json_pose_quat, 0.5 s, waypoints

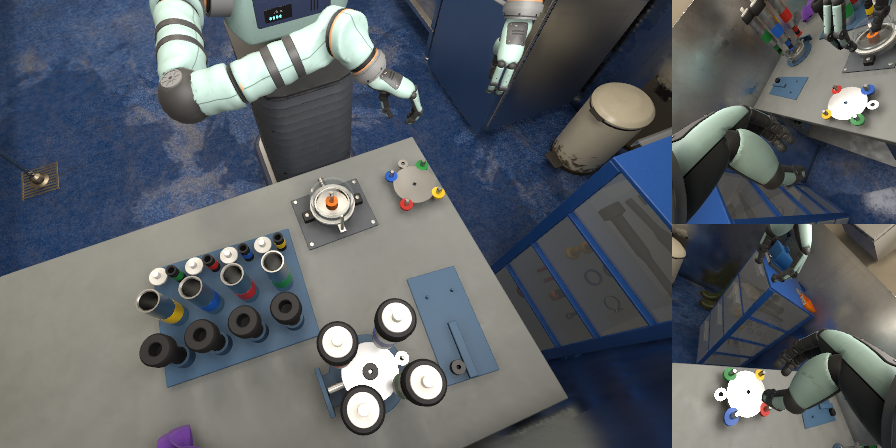R 502 99 989, 10 9 -99, 65 74 13, 27, tips 12 20 104, 20 59 105, 5 59 105. L 513 298 1015, -1 0 -100, -88 47 1, 27, tips 12 -20 104, 20 -59 106, 6 -59 105. Base. Camera 942 -194 1578, -40 13 -91, 36 93 -2
{"right": {"position": [0.502, 0.099, 0.989], "rotation": [0.034, 0.353, 0.933, 0.059], "gripper": 0.027, "thumb": [0.012, 0.020, 0.104], "index": [0.020, 0.059, 0.105], "middle": [0.005, 0.059, 0.105]}, "left": {"position": [0.513, 0.298, 1.015], "rotation": [0.002, 0.517, -0.856, -0.004], "gripper": 0.027, "thumb": [0.012, -0.020, 0.104], "index": [0.020, -0.059, 0.106], "middle": [0.006, -0.059, 0.105]}, "base": [0.000, 0.000, 0.000]}

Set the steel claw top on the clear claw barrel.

{"right": {"position": [0.599, 0.089, 0.904], "rotation": [0.007, 0.200, 0.980, 0.014], "thumb": [0.012, 0.019, 0.104], "middle": [0.005, 0.060, 0.105]}, "left": {"position": [0.533, 0.197, 0.923], "rotation": [0.000, 0.742, -0.670, 0.000]}}
